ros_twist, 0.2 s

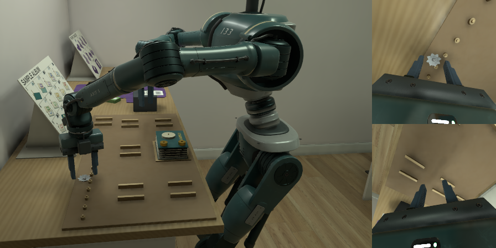R 344 -242 115, 0 0 -100, 70 72 0, 41. L 546 163 36, 0 0 -100, -95 -32 0, 50. Base. Camera 414 1057 527, -17 -92 -36, -99 17 3

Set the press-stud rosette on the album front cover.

right_twist: {linear: {x: 0.000, y: 0.000, z: 0.000}, angular: {x: 0.00, y: 0.00, z: 0.00}}
right_gripper: {position: 0.041}
left_twist: {linear: {x: 0.000, y: 0.001, z: -0.039}, angular: {x: 0.00, y: 0.00, z: 0.00}}
left_gripper: {position: 0.050}
cmd_vel: {linear: {x: 0.000, y: 0.000}, angular: {z: 0.00}}
